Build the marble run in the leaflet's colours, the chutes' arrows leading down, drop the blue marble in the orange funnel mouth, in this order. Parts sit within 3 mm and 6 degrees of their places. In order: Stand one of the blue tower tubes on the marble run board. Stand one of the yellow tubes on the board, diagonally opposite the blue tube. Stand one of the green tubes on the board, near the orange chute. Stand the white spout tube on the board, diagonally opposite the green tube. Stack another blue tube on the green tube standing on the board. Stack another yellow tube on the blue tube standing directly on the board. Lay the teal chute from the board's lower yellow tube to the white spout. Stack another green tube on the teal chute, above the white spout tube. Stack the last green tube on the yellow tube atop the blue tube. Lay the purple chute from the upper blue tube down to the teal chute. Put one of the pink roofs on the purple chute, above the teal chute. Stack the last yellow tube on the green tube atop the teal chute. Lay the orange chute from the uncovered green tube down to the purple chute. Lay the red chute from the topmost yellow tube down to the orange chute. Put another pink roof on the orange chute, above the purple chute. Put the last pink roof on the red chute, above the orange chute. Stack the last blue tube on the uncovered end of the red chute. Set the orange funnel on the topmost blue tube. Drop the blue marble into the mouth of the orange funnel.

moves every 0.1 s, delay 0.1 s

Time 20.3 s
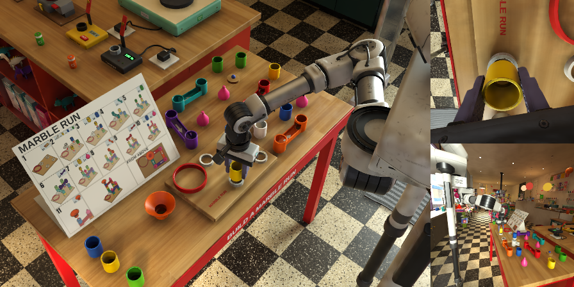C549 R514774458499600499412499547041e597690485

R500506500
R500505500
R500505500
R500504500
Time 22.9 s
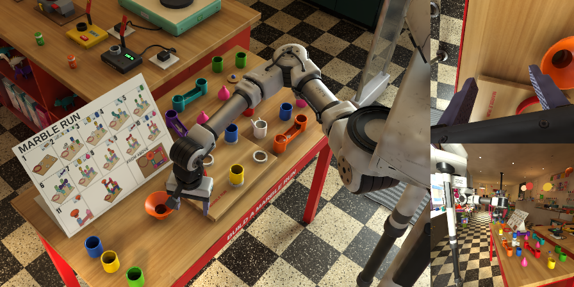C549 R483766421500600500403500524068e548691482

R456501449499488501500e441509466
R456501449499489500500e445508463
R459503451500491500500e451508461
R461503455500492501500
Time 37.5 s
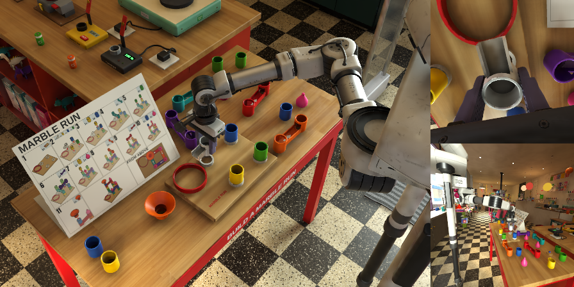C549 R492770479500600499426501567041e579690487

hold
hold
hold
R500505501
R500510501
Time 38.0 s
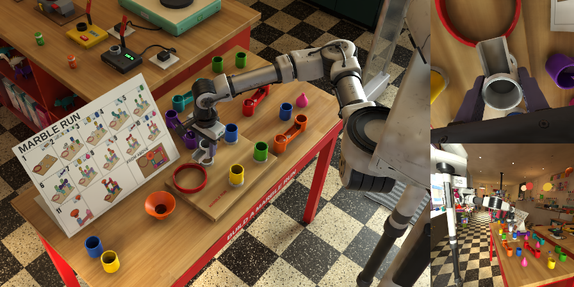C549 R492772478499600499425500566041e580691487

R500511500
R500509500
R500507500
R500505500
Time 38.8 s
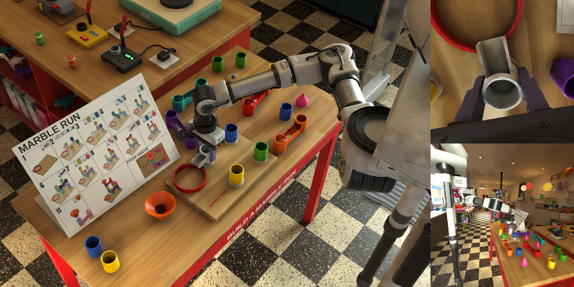C549 R492778478499600499425500566041e579695487

R500502500
hold
hold
R500500500
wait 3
R500500500500500500527
hold
hold
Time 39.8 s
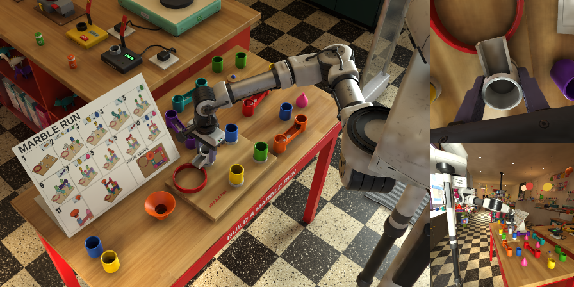C549 R492778478499600499425500566041e579695487

hold
hold
hold
R500495500
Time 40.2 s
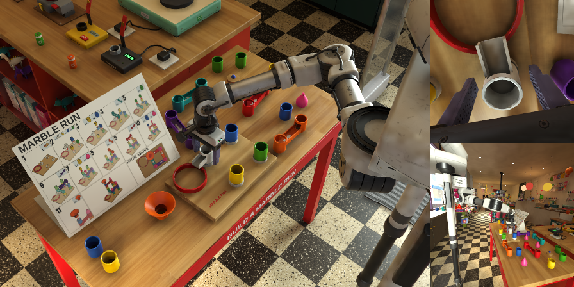C549 R492779478499600499425500566068e579695487

R500482500
R495471495500501499500
R482471482500505499500
R467479467500509500500
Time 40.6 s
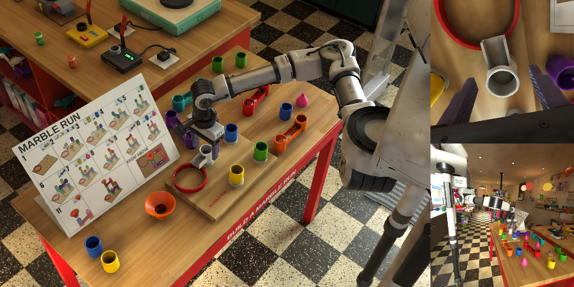C549 R492772478500600499425500567068e578691487

R457489457500513500500
R453496452500517500500
R451499450500520500500
R451500450501522500500e443509484
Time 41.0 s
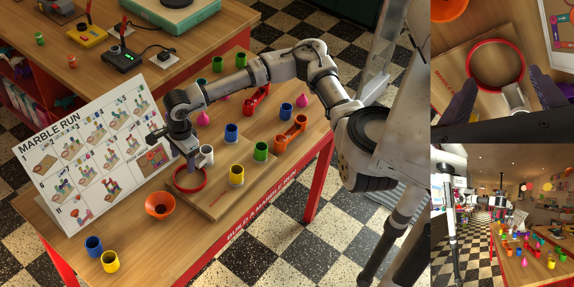C549 R473766459500600499442501581068e561690486

R451501451501523501500
R451501451500523501500
R451501451500524501500
R451501450500524500500
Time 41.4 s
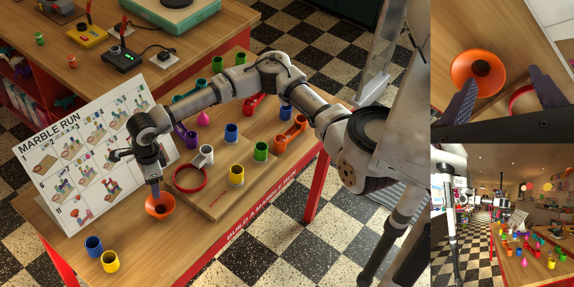C549 R453767439501600499471501596068e537693477

R451501451500523501500
R452501452500521501500
R454502454500518501500
R458503458500515501500
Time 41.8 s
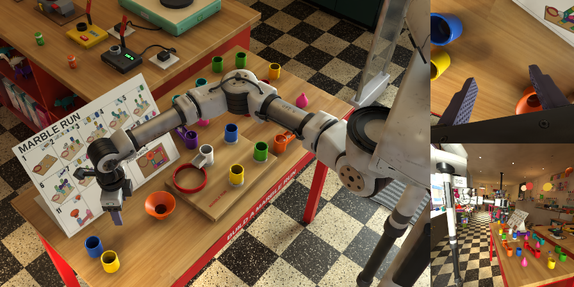C549 R434768418501600499503501600068e515695461

R465505465500512501500
R472506473500508501500
R480508481501505501500
R488507489
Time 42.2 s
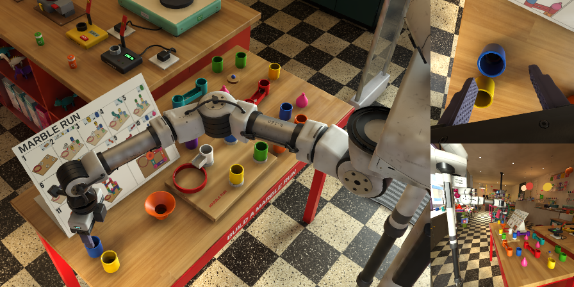C549 R421770406502600499517501598068e501697443

R495504495
hold
hold
R500512501
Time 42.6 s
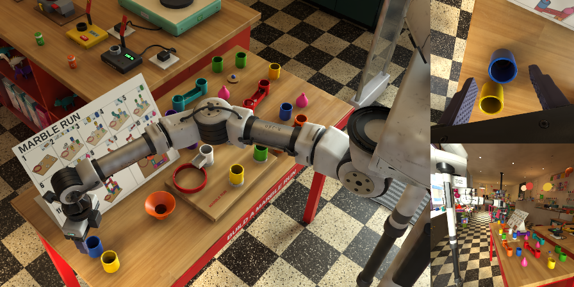C549 R418772403501600500519500598068e498698439

R500523501499500500500
R500529500
R500527500
R500521500
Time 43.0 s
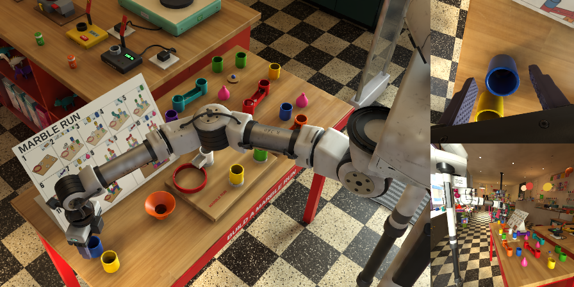C549 R418781403502600499519501598068e498702438

R500513501
R500506500
hold
R500500500
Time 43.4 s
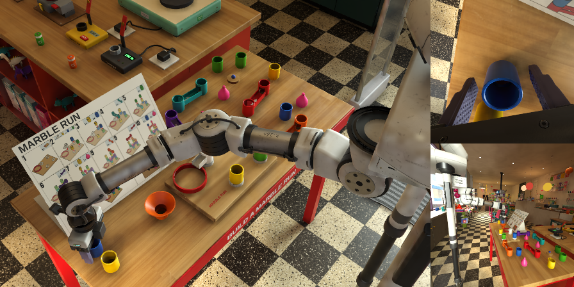C549 R418786403501600499519501598068e498705436

hold
R500500500500500500460
R500500500500500500460
R500500500500500500460
hold
R500500500500500500460
R500500500500500500460
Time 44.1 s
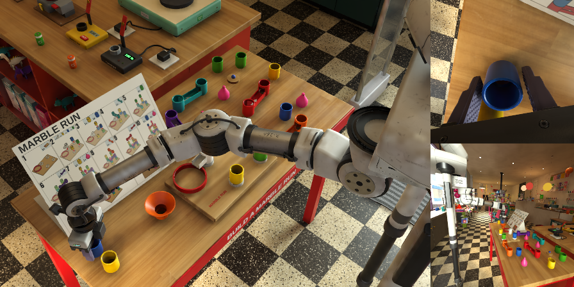C549 R418786403501600499519501598051e498705436

R500500500500500500490
R500500500500500500490
R500497500500500500490
R501486501
R503471503
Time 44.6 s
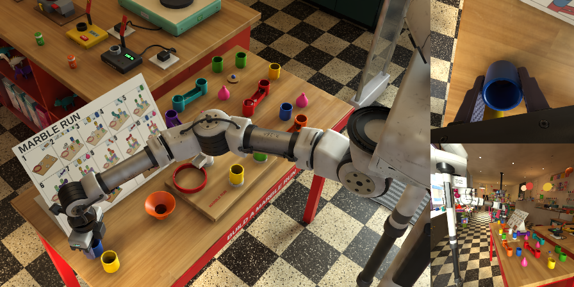C549 R418786403501600499519501598041e498705436

R511457508
R522451514
R535456523
R545466530e537484549
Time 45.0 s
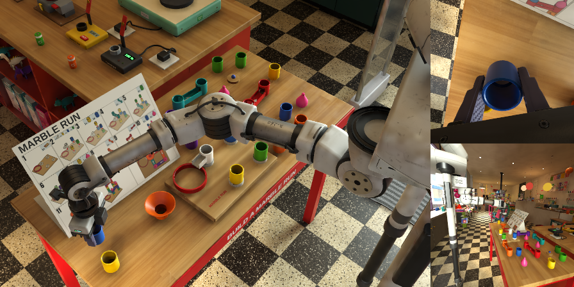C549 R423770406500600499519501598041e502696445

R552478535
R555487537
R557494538
R558498538
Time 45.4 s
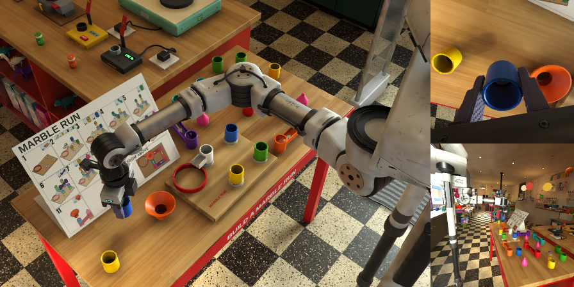C549 R442758419499600499519501598041e519691466

R558500538
R557500538
R557499539
R557499538e565498520
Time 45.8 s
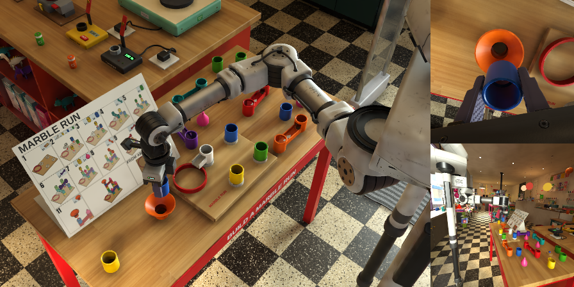C549 R463757433499600499519501598041e543688480

R557500538e568500515
R557500538
R557499539
R557499538
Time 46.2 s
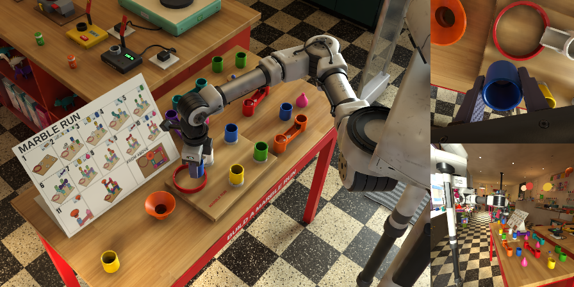C549 R489757451499600499519501598041e571687487

R557500538
R556501538
R554501536
R550501533
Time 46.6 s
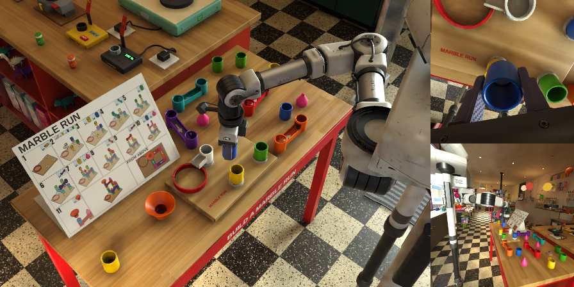C549 R512756467499600500519501598041e600685484

R542503528e545499482
R534505523e534502484
R525507517e522503489
R516507511
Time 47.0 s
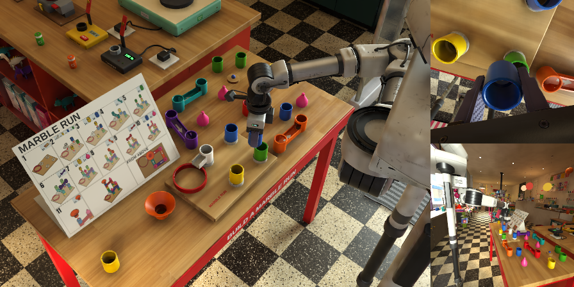C549 R528757477499600500519501598041e619684477

R508505505
hold
hold
hold
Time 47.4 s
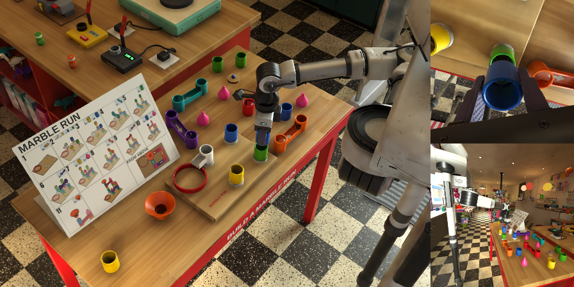C549 R534760481499600500519500598041e623685475

R499505500
R499510500
R499511500
R500509500
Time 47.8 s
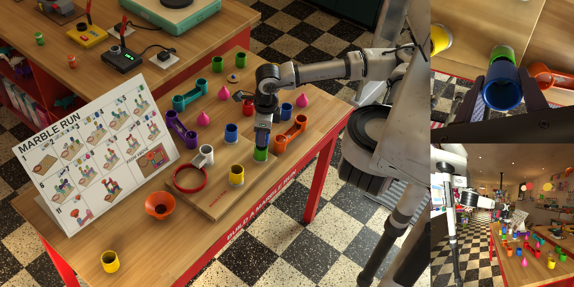C549 R534761481499600500519500598041e623686475

R500507500
R500506500
R500505500
R500505501
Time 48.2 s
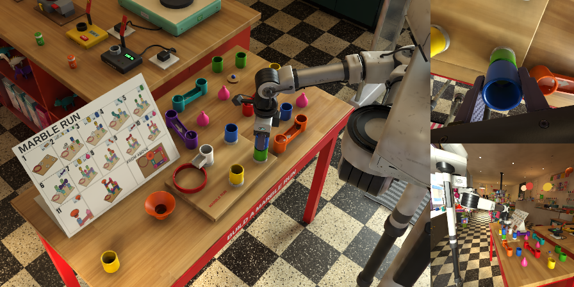C549 R534765481499600500519500598041e622688476

R500504501
R500503500
R500502500
hold
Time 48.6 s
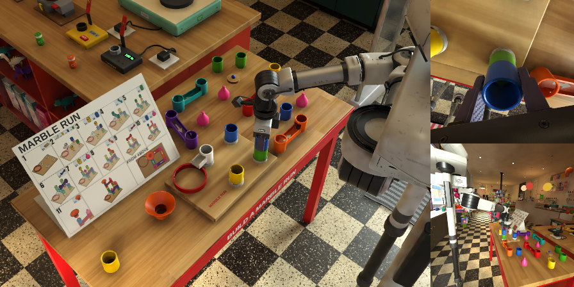C549 R534767482499600500519500598041e622688476

hold
R500501500500500499527
hold
hold
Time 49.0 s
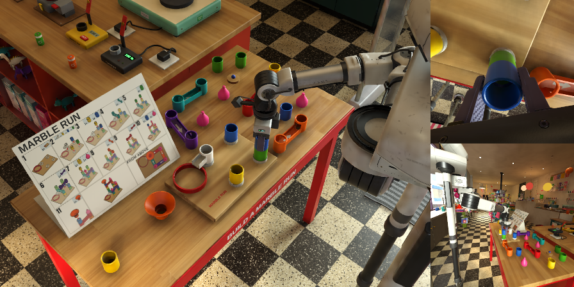C549 R534767482500600500519500598041e622688476

hold
hold
hold
R500492500
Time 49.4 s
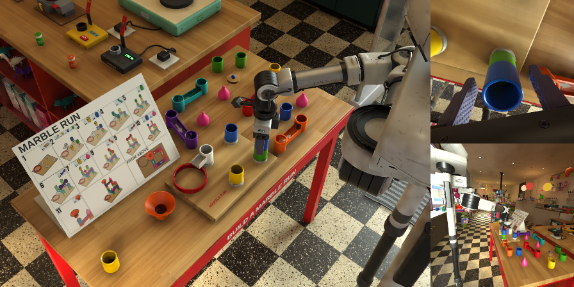C549 R534767482500600500519500598068e621688476

R500479500500500501500
R496464496
R489454490
R476458480
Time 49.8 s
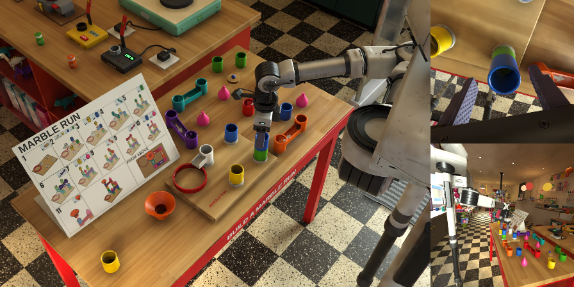C549 R533756481499600500519500598068e622684475

R463473468e464489516
R453489459e450499521
R449500457
R448506457
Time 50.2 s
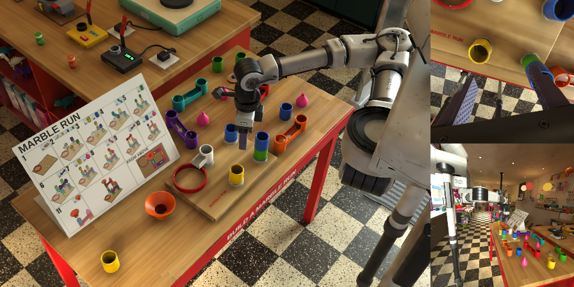C549 R517747467499600500519500598068e609679481

R449510457
R449512456
R449513456
R449512457
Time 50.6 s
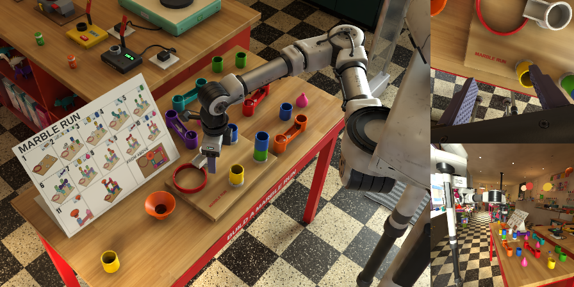C549 R496751449500600500519501598068e581680487

R450512457
R450511457e433511485
R450512457e435513480
R450512457e438514476
